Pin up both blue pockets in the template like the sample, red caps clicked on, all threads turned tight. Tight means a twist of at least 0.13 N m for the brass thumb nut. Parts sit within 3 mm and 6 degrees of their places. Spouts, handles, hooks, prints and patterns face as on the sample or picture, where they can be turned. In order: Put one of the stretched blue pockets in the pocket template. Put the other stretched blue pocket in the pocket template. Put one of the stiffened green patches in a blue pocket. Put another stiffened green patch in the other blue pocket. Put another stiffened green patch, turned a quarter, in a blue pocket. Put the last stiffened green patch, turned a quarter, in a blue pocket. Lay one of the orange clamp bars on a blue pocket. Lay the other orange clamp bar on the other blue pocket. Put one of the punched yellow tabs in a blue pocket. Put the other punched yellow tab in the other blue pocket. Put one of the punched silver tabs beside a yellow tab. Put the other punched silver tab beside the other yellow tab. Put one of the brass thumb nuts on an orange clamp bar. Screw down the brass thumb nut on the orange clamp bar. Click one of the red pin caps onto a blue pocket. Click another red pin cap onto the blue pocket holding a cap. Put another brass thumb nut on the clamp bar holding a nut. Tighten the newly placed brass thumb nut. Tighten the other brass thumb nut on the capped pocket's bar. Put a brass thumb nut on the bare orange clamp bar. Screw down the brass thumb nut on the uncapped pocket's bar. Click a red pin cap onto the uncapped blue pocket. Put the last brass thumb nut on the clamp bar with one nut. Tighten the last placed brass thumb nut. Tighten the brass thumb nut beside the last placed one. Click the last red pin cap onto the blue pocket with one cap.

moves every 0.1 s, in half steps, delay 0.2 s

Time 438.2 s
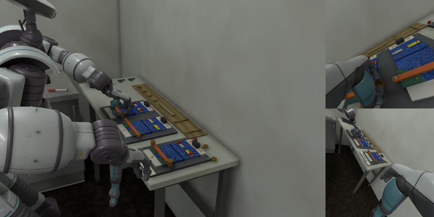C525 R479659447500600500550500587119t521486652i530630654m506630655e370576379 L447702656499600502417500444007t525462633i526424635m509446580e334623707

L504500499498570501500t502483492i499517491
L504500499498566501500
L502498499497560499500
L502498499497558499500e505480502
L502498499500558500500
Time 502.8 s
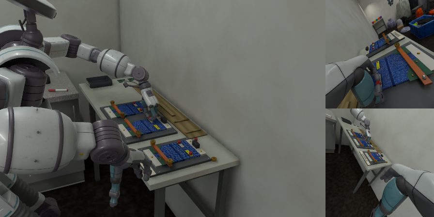C525 R479659447500600500550500587119t521486652i530630654m506630655e370576379 L486705649503600497441505580003t522459632i527427635m509445579e370621706

hold
Lt501501501i500498501m500501503
L500500500m500500507
L502492499503500501500t502500501i500498501m500502509
L502482499503500503500m500500508
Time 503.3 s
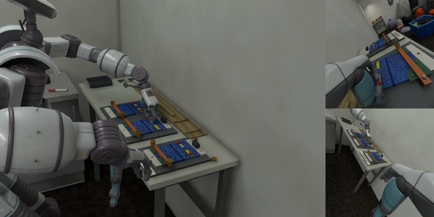C525 R479659447500600500550500587119t521486652i530630654m506630655e371576379 L486705650503600497441504580007t522462632i526423635m509445580e370621706

L502480499m500500506
L500486500
Lm500500502
L500498500
Lt500498500i500502500m500500501
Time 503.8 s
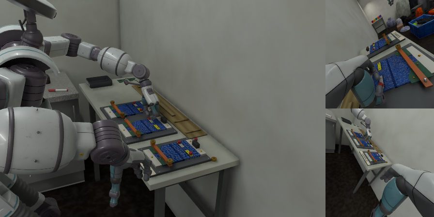C525 R479659447500600500550500587119t521486652i530630654m506630655e371576379 L486702650502600498441503580008t524462633i526421635m509446592e370619706

Lt500495500i500505500
Li500505500
Li500505500
Lt500498500i501505500
Lt500498500i501505500
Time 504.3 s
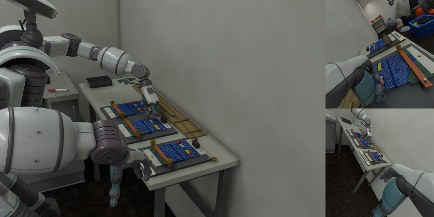C525 R479659447500600500550500587119t521486652i530630654m506630655e371576379 L486702650502600498441503580001t524458633i527426636m509446593e370619706

Lt500497500i501505500
Lt500496500i500505500
Lt500496500
Lt500496500i500502500
Lt500496500
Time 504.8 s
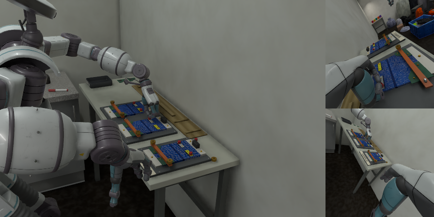C525 R479659447500600500550500587119t521486652i530630654m506630655e371576379 L486702650502600498441503580000t524454633i528434636m509446593e370619706

L500502500t500499499i500502499
L500504500t501498498i501504498m500501496
L500510500t501499499i501503498
L500514500m500500496
L498516501m500500497
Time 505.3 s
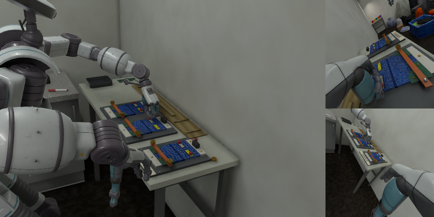C525 R479659447500600500550500587119t521486652i530630654m506630655e371576379 L486702650502600498441503580000t524452633i528435635m509446591e370619706

L498522501t501492496i501508496m500499497
L498528501t502485492i502514492m500499497
L498530501t503481490i504518489m500500496
L498532501i503517490m500500496e506504498
L498534501i503516491m500500496
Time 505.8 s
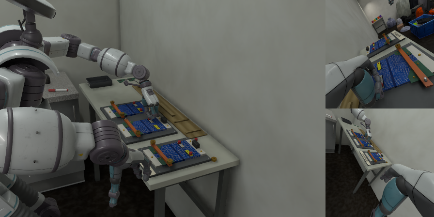C525 R479659447500600500550500587119t521486652i530630654m506630655e371576379 L486703650502600498441503580000t524451631i529437633m509446585e371620706

Lm500499497
Lm500499497
L498524501m500499498
L500514500
L500504500
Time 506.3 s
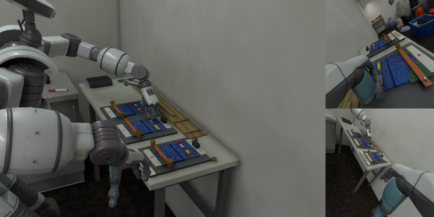C525 R479659447500600500550500587119t521486652i530630654m506630655e371576379 L486703649502600498441503580000t524451631i528437633m509445580e371620706

L500494500
L500486500t503489494i502508495m500501503
L500480500t501503499i499494499m500502508
L498486501t500513503i497484502m500500510
Lt500513502i496484502m500500508
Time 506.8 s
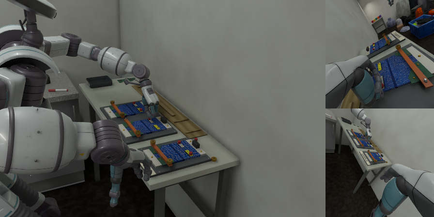C525 R479659447500600500550500587119t521486652i530630654m506630655e371576379 L486701649502600498441502580000t524450632i531437634m509445581e370619706

Lt500510501i498489501m500500506
Li499496500
hold
L500500500
L500498500
L503486497
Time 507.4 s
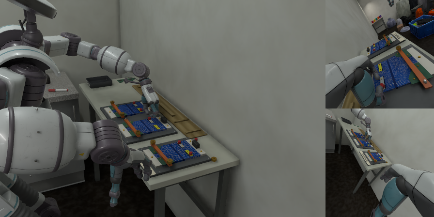C525 R479659447500600500550500587119t521486652i530630654m506630655e371576379 L486700650502600498441503580010t524464633i526420635m509446592e370618706

L508472493t500501500i500499500
L526474472500502500500t500504500i499496500e530488496
L546490445500504500500t500505500i499495500e561496487
L561500427500504500500e579506478
L566502424500504500500e584508473
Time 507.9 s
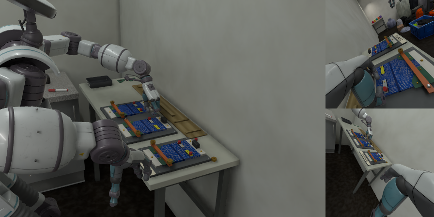C525 R479659447500600500550500587119t521486652i530630654m506630655e371576379 L488696647502600498441503581012t524465633i526418635m509446592e372617706

L565500426500504500500e582506469
L563500427500504500500e581506465
L563500427501504497500e580508461
L564500424499504498500e580510457
L564500424499504498500e578506456
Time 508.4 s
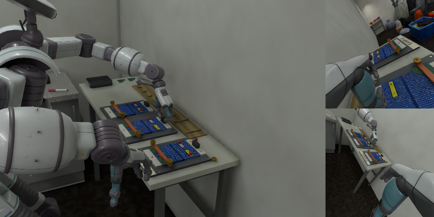C525 R479659447500600500550500587119t521486652i530630654m506630655e371576379 L506696628501600498444502583018t524469633i525415635m509446592e395618698

L564500424499504498500e576506452
L563500425499504498500e575506448
L563498427501504497500e574506444
L565500426501504497500e572508441
L564500424499504498500e570508435
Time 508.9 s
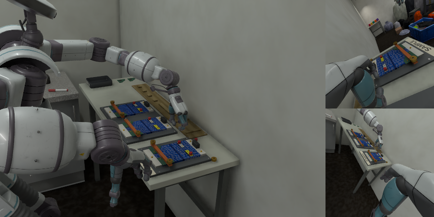C525 R479659447500600500550500587119t521486652i530630654m506630655e371576379 L524696608501600497448503585018t524469633i525415635m509446592e416620686

L564500424499504498500e567508432
L563500427499504498500e563506431
L563502425500504500500e563508425
L563498427501504497500e561508419
L563498427501504497500e555508417
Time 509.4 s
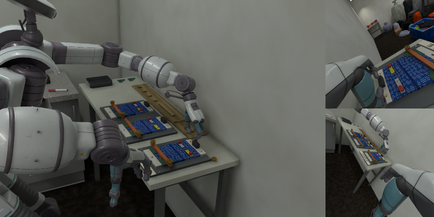C525 R479659447500600500550500587119t521486652i530630654m506630655e371576379 L541696588502600497451503587018t524469633i525415635m509446592e436622668

L560500430499504498500e553506416
L550508438499504498500
L542510451
L530524466499502498500
L521538476
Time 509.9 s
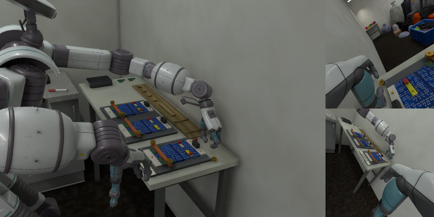C525 R479659447500600500550500587119t521486652i530630654m506630655e371576379 L558696569502600497455504589018t524469633i525415635m509446592e451624645

L511544488
L505540496
L502524499502500499500
Le501496497
hold
